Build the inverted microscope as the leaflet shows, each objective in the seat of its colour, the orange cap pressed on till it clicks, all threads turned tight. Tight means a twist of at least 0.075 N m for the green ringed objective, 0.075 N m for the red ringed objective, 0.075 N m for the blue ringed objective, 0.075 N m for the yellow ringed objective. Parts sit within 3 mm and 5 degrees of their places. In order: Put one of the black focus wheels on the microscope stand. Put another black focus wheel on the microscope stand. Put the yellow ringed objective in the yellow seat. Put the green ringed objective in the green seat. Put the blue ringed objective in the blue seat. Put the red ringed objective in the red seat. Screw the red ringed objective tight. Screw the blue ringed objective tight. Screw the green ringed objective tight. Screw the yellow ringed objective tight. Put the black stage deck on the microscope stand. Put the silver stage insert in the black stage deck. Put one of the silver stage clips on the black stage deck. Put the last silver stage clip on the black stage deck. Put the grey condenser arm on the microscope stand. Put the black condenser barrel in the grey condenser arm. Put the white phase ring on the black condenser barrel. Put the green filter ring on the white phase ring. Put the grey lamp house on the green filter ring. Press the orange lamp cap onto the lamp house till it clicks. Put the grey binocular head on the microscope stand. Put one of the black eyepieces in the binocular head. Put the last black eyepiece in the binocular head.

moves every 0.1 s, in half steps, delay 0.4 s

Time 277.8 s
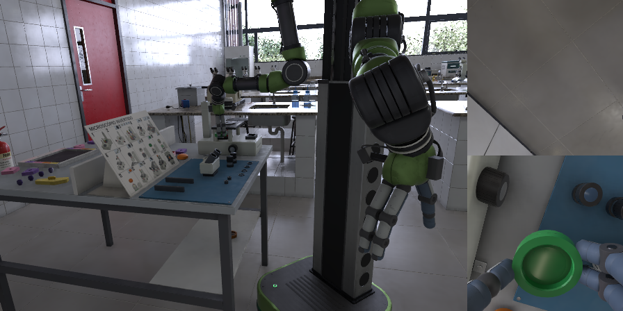C515 R477567628503600501516500401047t500469644i512533646m488532646e558505577 L561564364500600500587500550126t500575645i512426647m488426647e574487434

R517380588502514494500
R517384590502514494500
R518396599502514494500
R521412608500516493500
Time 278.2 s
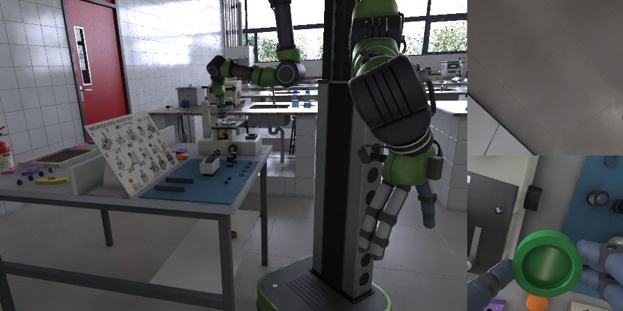C515 R480547640506600501509500400047t500469644i512533646m488532646e550507578 L561564364500600500587500550126t500575645i512426647m488426647e574487434

R523434612500516493500
R522458607499516492500
R518480589499514494500
R515494564499510494500
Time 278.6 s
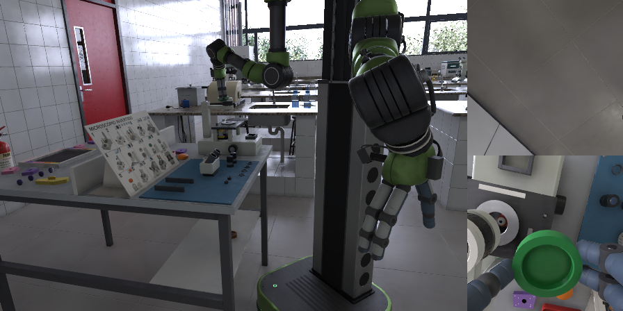C515 R483529655509600501501501400047t500469644i512533646m488532646e538508586 L561564364500600500587500550126t500575645i512426647m488426647e574487434

R510502540500506497500
R506502519
hold
hold
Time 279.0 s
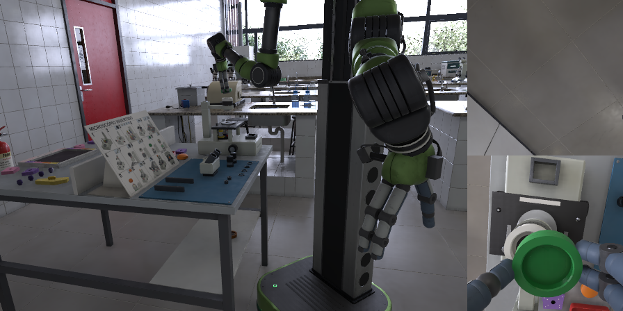C515 R486524671513599499493500400047t500469644i512533646m488532646e529507596 L561563364500600500587500550126t500575645i512426647m488426647e574487434

hold
R500516500503500500500
R499530502
R499536502501502498500
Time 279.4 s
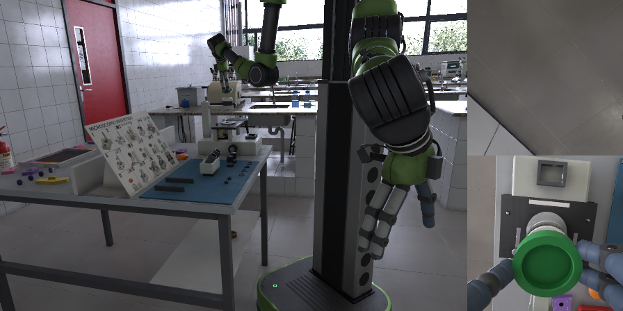C515 R486524673514599499492500400047t500469644i512533646m488532646e528506597 L561563364500600500587500550126t500575645i512426647m488426647e574487434

R500530503
R499518502
R499510502
R496504502
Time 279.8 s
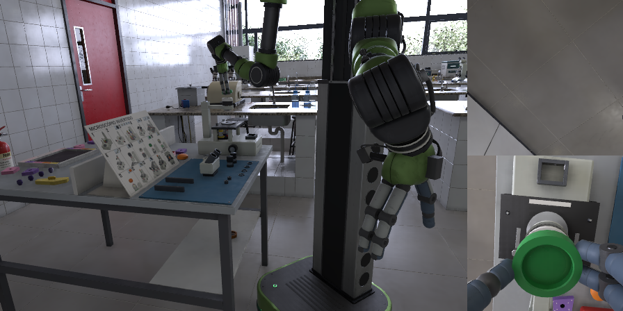C515 R486528673514599500492501400047t500469644i512533646m488532646e529507596 L561563364500600500587500550126t500575645i512426647m488426647e574487434

hold
R500504503502500507500
R503506502502500514500
R509508502502500521500
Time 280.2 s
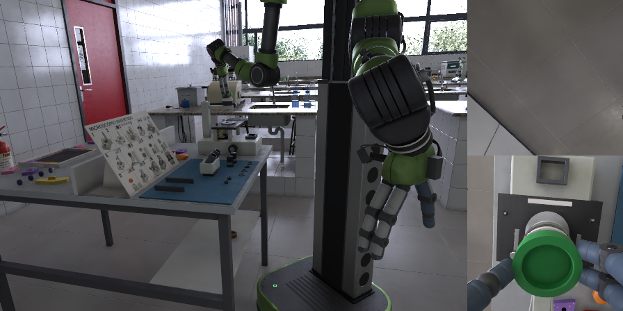C515 R485530673514599500491501400047t500469644i512533646m488532646e529507596 L561563364500600500587500550126t500575645i512426647m488426647e574487434

R510506500502500524500
R510506500501500518500
hold
hold
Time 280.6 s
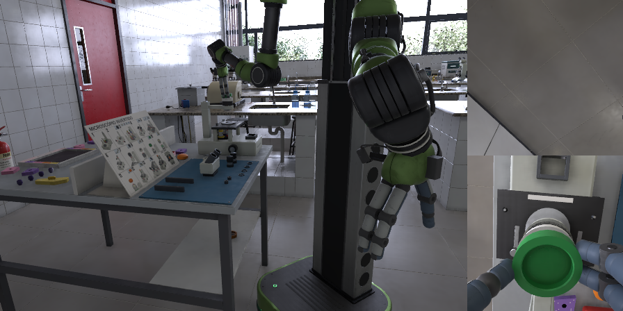C515 R485531673509600501491502400047t500469644i512533646m488532646e531507594 L561563364500600500587500550126t500575645i512426647m488426647e574487434

hold
hold
hold
hold
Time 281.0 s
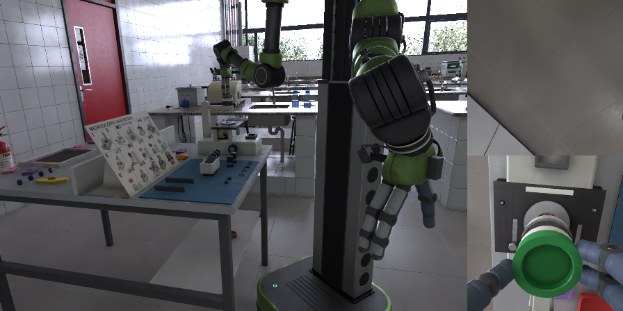C515 R486532673501600502491502400047t500469644i512533646m488532646e534507591 L561563364500600500587500550126t500575645i512426647m488426647e574487434

hold
R502502504
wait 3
R502502501t500515497i500486497m500486497
Rt500505499i500495499m500495499
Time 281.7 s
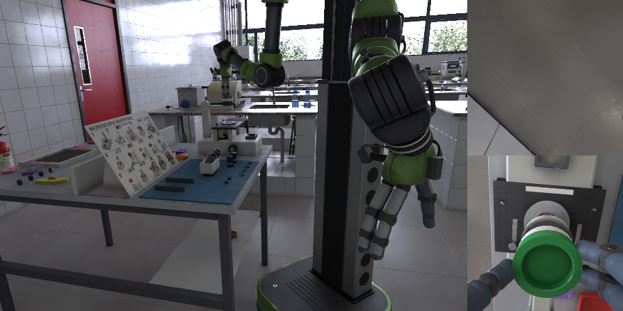C515 R486532673501600501491501400047t500469644i512533646m488532646e534507591 L561563364500600500587500550126t500575645i512426647m488426647e574487434

Rt500499500i500501500m500501500
Rt500498500i500502500m500502500
Rt500497500i500503500m500503500
Rt500497500i500504500m500504500
Rt500488500i500512500m500512500
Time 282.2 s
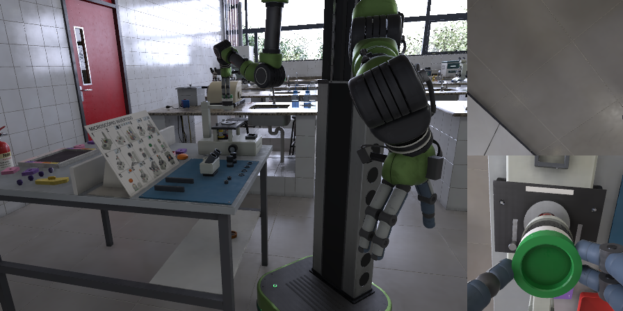C515 R486532673501600501491501400050t500467645i512534646m488534646e534507591 L561563364500600500587500550126t500575645i512426647m488426647e574487434

Ri500510500m500510500
Ri500507500m500507500
Rt500497501
hold
R502496501
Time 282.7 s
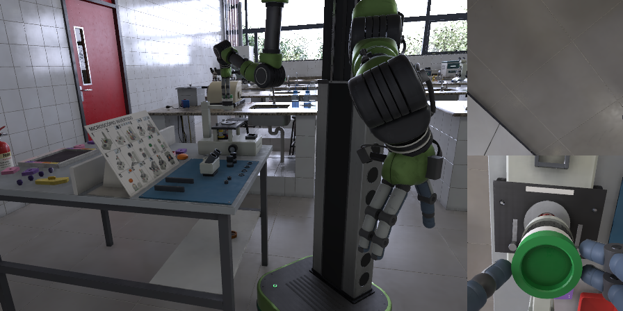C515 R486532673501600501491502400064t500460645i512541646m488541646e534508591 L561563364500600500587500550126t500575645i512426647m488426647e574487434

R502492501
R500480493500502500500
R496468479502506501500
R487460450503514502500
R480460420502524504500
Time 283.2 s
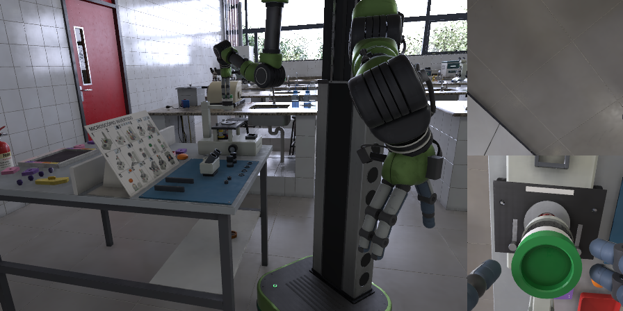C515 R486532673501600501491502400073t500454646i512545646m488545646e534507591 L561563364500600500587500550126t500575645i512426647m488426647e574487434

R473476392502530504500
R470500374501534506500
R468528370501534506500
R468550370501534506500
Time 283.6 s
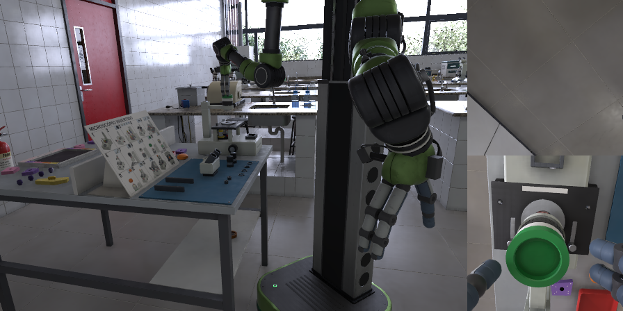C515 R485527668500600503486503401073t500454646i512545646m488545646e534508590 L561563364500600500587500550126t500575645i512426647m488426647e574487434

R470570377501534506500
R471584383501532506500
R472594388502530507500
R472600394502528507500
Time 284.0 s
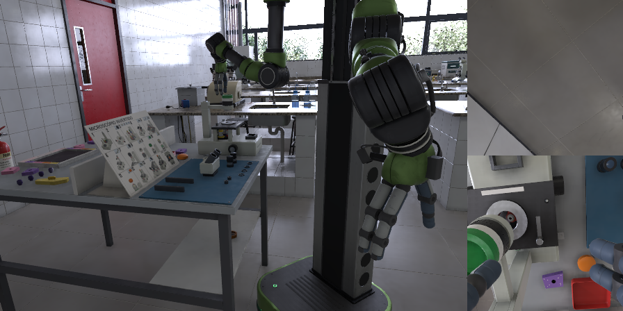C515 R479527648498600504468503405073t500454646i512545646m488545646e541508584 L561563364500600500587500550126t500575645i512426647m488426647e574487434

R476608399501526508500
R478612403503524510500
R478616406503522510500
R479618409503520510500
